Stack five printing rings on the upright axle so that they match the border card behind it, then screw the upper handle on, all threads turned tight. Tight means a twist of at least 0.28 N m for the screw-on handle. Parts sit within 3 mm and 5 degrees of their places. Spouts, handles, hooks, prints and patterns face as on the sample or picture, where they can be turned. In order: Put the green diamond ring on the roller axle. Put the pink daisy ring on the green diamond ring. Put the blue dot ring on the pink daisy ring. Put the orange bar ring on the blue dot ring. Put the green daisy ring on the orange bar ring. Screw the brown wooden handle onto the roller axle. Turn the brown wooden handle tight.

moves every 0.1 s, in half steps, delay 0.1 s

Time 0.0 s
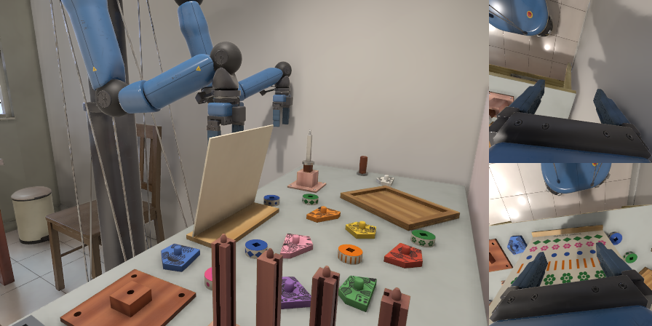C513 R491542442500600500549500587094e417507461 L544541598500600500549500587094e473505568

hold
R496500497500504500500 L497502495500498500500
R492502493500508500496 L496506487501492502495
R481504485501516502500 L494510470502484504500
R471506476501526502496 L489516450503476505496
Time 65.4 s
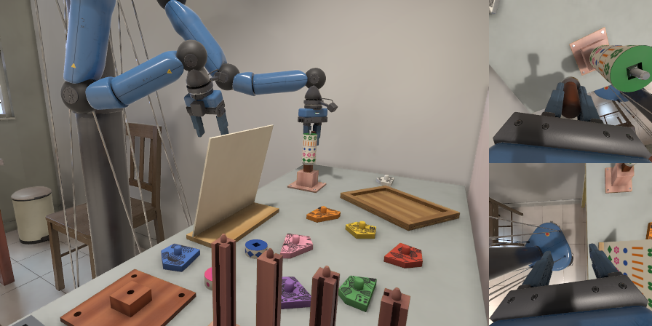C513 R478534476517591538591500459069e393504463 L562551531500600500408500461028e486491552

B490496502
hold
hold
hold
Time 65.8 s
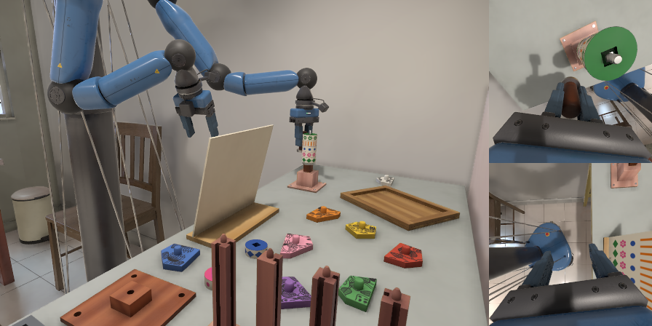C513 R473534475517591539592500460069e388504461 L556551530500600500408500460028e480491551

hold
hold
hold
hold
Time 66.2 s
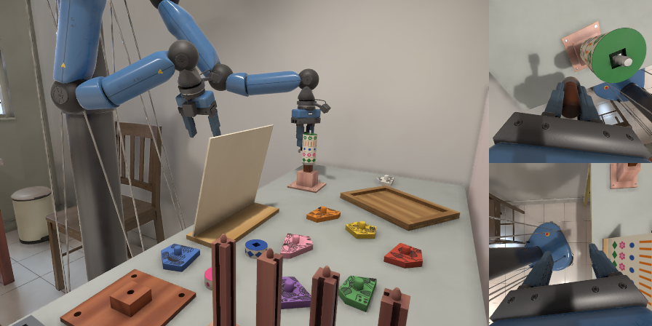C513 R474534475516591538592500460069e388504462 L557552531500600500408500460028e480491551

hold
hold
hold
hold
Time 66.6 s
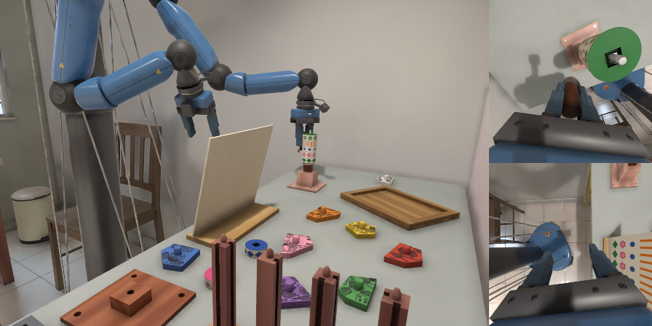C513 R474534475516591538592500460069e388504461 L557552531500600500408500460028e480491551

hold
hold
hold
L500498500
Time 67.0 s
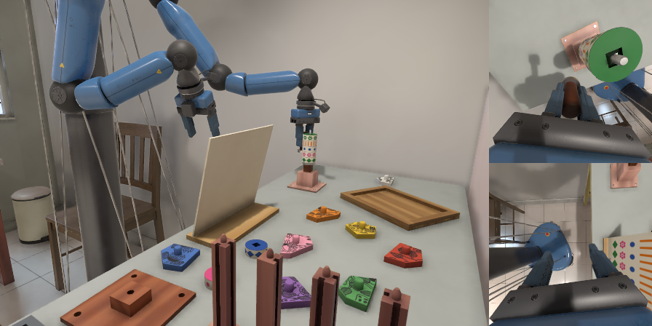C513 R474534475516591538592500460069e388504461 L557552531500600500408500460028e480491551

hold
hold
L498498500
hold
hold
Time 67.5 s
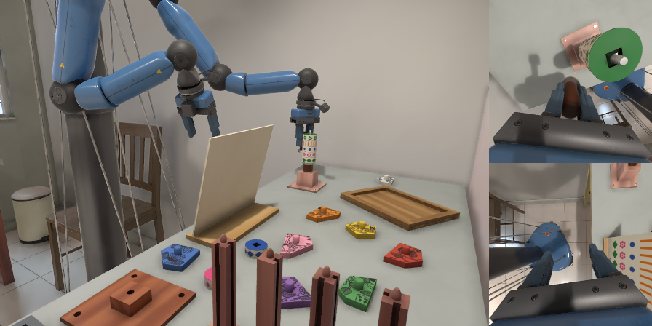C513 R474534475516591538592500460069e388504461 L557552531500600500408500460028e480491551

L500486498500496500500
L502470498500490500500
L502446496500482500500
L501424490500474500500
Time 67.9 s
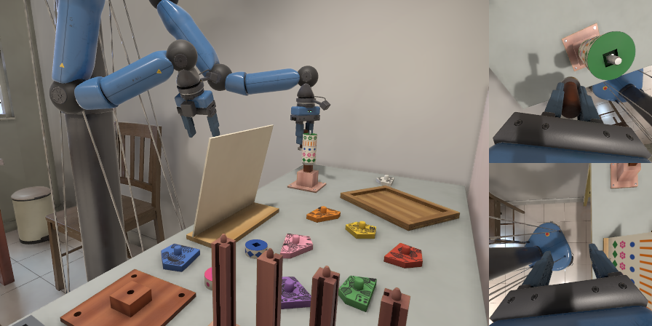C513 R474534475516591538592500460069e388504461 L557548530500600500410500457028e480491551

L498416476500468500500
L497418462500466500500
L500432444500466500500
L503452432500466502500
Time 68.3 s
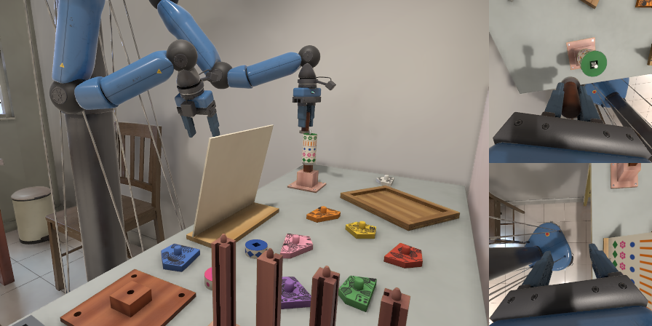C513 R474534475516591538592500460069e388504461 L557531525500600500422500437028e482489549

L504478438500472502500
L505498452500480500500
L504510474498488498500
L501512492
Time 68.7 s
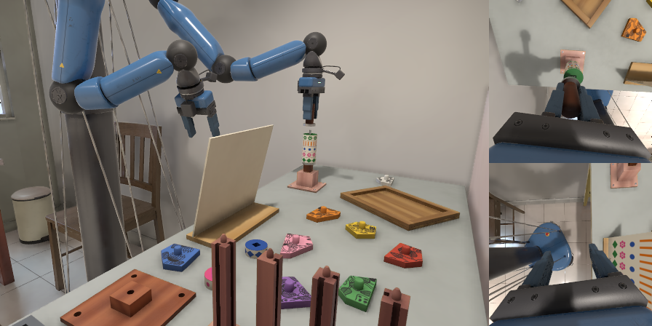C513 R474534475516591538592500460069e388504461 L558526512499600501437500422028e486484542

hold
L500502502500500500500
L500498500
hold
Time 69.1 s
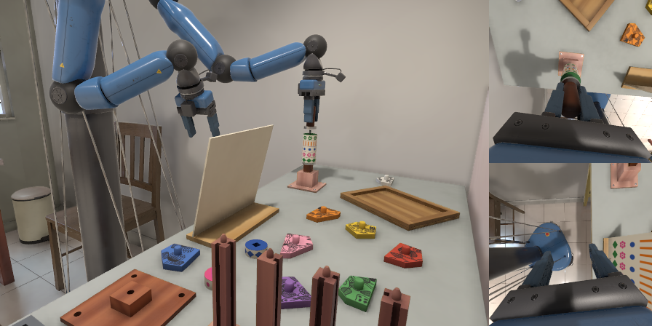C513 R474534475516591538592500460069e388504461 L558527511500600500439500421028e486484542

hold
hold
hold
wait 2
L500504500
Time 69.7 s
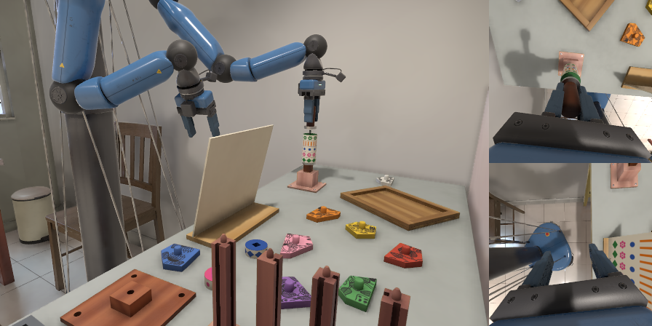C513 R474534475516591538592500460069e388504461 L558527511500600500439500421028e486484541

L500510498
L500512498
L500512500
hold
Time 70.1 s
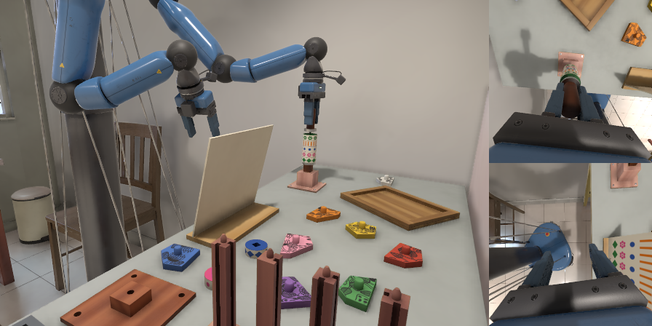C513 R474534475516591538592500460069e388504461 L558530511500600500439500421028e485484541

hold
L500498500
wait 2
L500504500
L500508500502508500500
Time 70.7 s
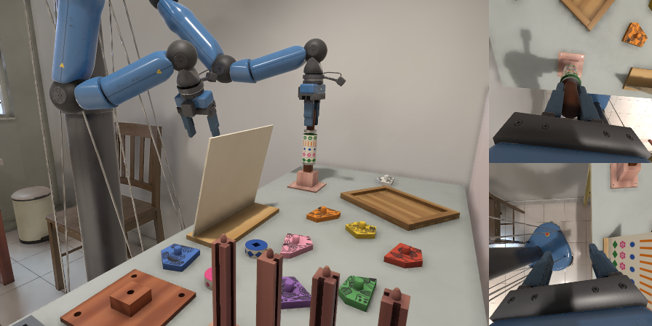C513 R474534475516591538592500460069e388504461 L558530511500600500439500421028e485484542

L498506500502546500500
L498504500500586500500
L498504500500606500500
L500504502500610500500
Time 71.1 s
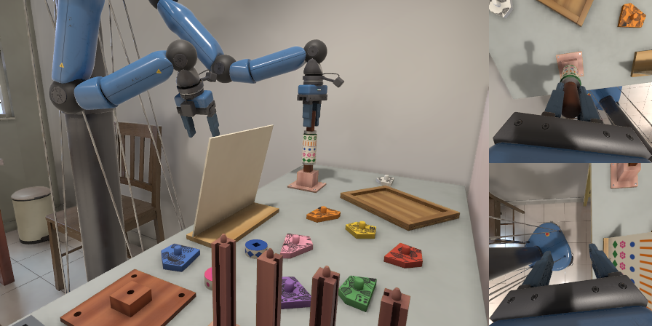C513 R473534475517591538592500460069e388504461 L558531511500600500416500446028e485484541

L500504502500610500500
L498504502500608500500
L498504502500610500500
L500504502500610500500
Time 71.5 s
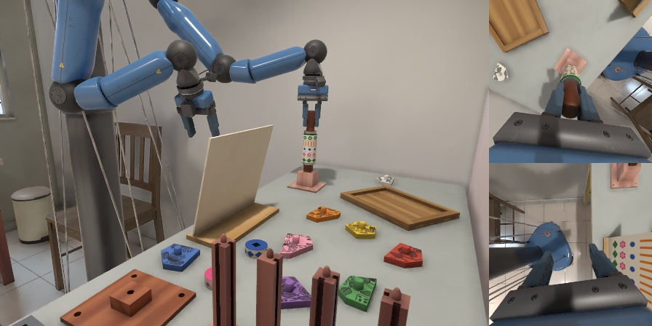C513 R473534475517591538592500460069e388504461 L558531511500600500403500525028e485484542

L500504502500610500500
L500504502500610500500
L500504502500610500500
L500504502500610500500
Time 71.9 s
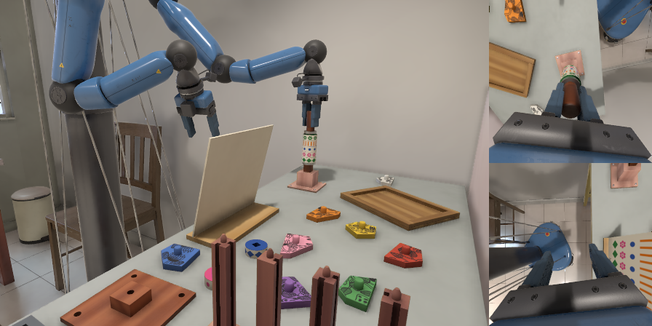C513 R473534475517591538592500460069e388504461 L558531511500600500453500588028e485484542

L500504502500610500500
L500504502500610500500
L500504502500608500500
L502504502500610500500
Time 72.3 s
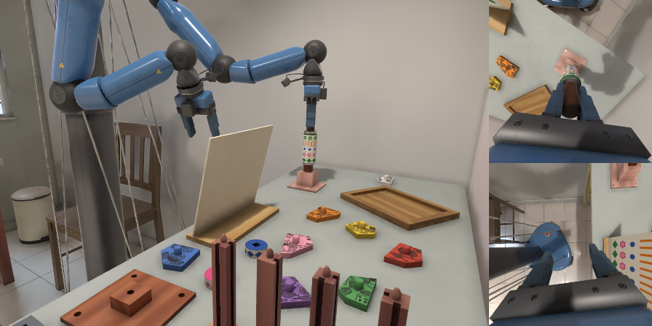C513 R473534475517591538592500460069e388504461 L558531511500600500534500594028e485484542

L502504502500610500500
L502504500500610500500
L502504500500610500500
L502504500500610500500
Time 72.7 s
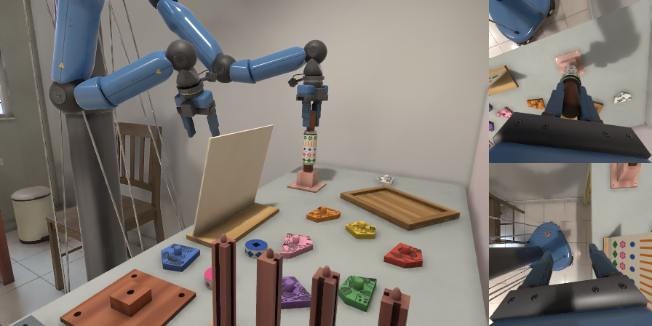C513 R473534475517591538592500460069e388504461 L558531511500600500592500539028e485484542

L500504500500610500500
L500504500500610500500
L500504500500610500500
L500504500500610500500
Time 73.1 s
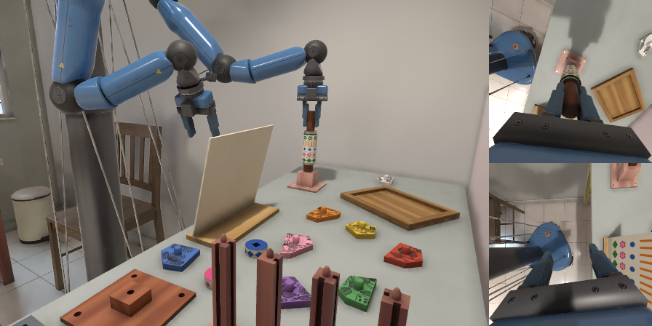C513 R473534475517591538592500460069e388504461 L558531511500600500591500458028e486484542

L500504500500610500500
L500504498500608500500
L500504498500608500500
L500504500500602500500
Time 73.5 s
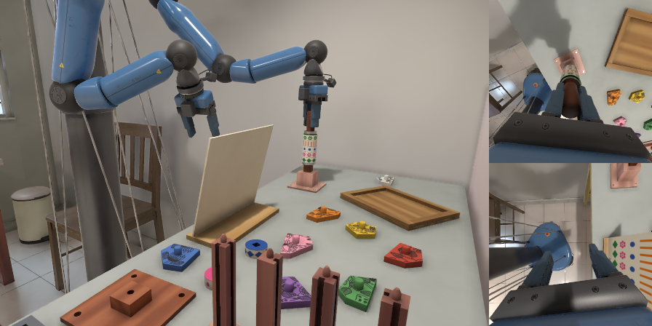C513 R473534475517591538592500460069e388504461 L558531511500600500531500405028e486484541

L500504500500564500500
L500504500500524500500
hold
hold
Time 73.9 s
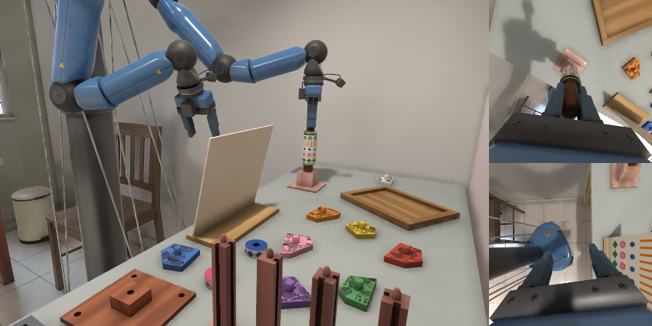C513 R473534475517591538592500460069e388504461 L558531511500600500482500402028e486484541

L500504500500500500510
hold
hold
hold
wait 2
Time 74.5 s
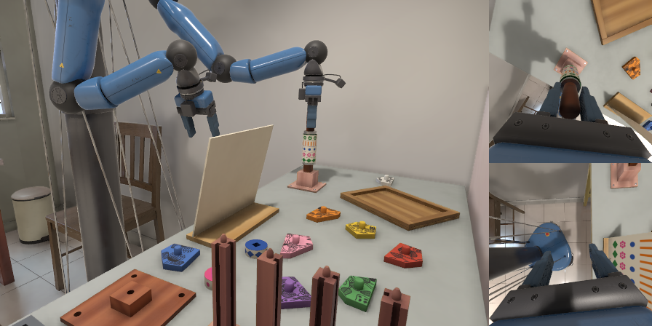C513 R473534475517591538592500460069e388504461 L558532511500600500482500402038e486484541

L500500500500492500500
L498500500500454500500
L498498500500412498500
L500498500500394500500
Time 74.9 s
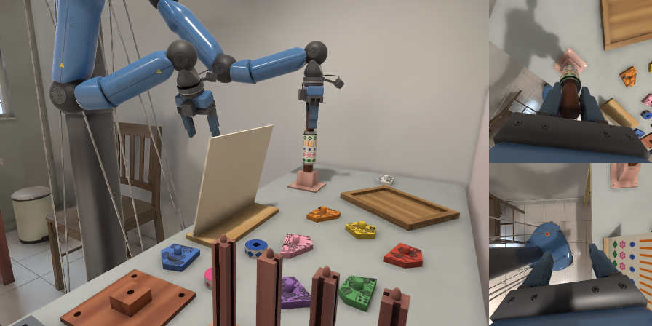C513 R474534475516591538592500460069e388504461 L558532511500600500506500400038e486484541

L500500500500392500500
L500500502500390500500
L500500500500390500500
L500498500500390500500
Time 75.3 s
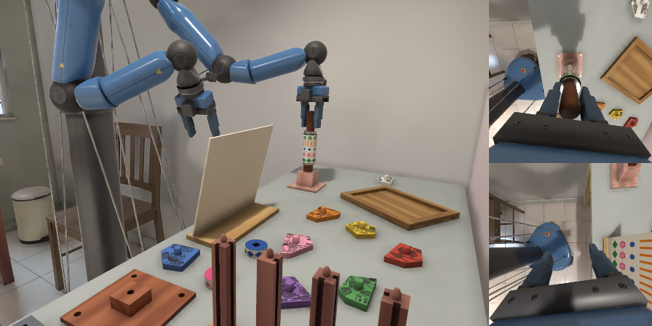C513 R474534475516591538592500460069e388504461 L558532511500600500578500438038e485484542

L498498500500390500500
L498500500500392500500
L500500500500392500500
L500500500500390500500
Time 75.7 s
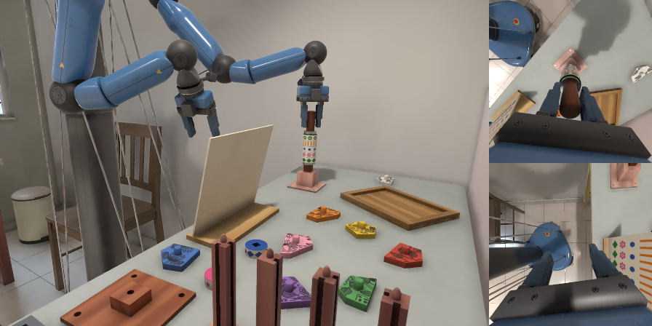C513 R474534475516591538592500460069e388504461 L558532511500600500599500516038e485484542

L500500500500390500500
L500500500500392500500
L500498500500392500500
L498498500500390500500
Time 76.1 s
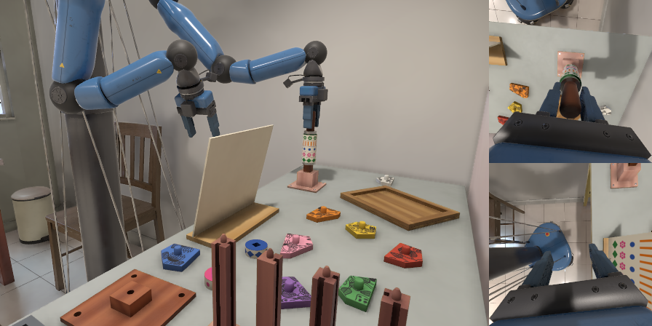C513 R474534475516591538592500460069e388504461 L558532511500600500554500584038e485484542

L498498500500390500500
L500500500500390500500
L500500500500390500500
L500500500500390500500
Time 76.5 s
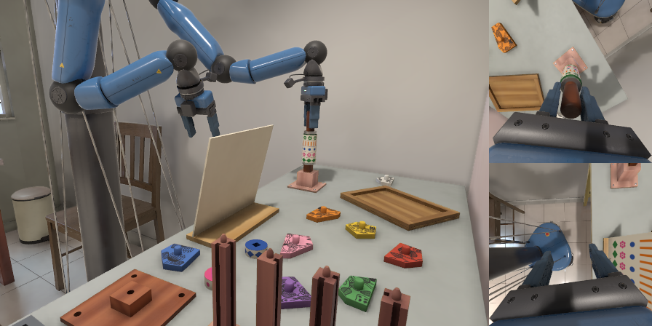C513 R474534475516591538592500460069e388504461 L558532511500600500474500596038e485484541

L500498500500392500500
L500498502500392500500
L500500502500390498500
L498500500500390498500
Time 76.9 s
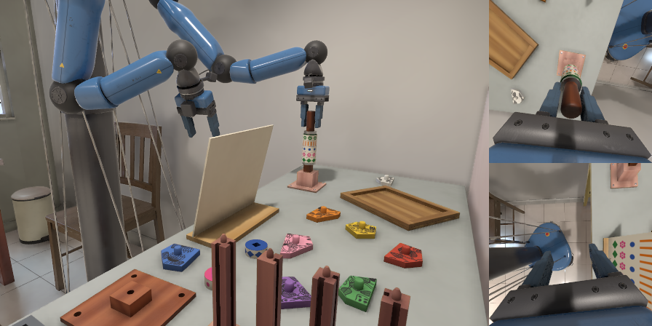C513 R474534475516591538592500460069e388504461 L558532511500600500411499545038e485484541

L498498500500390500500
L500498500500390500500
L500500500500390500462
L500500500500392500500
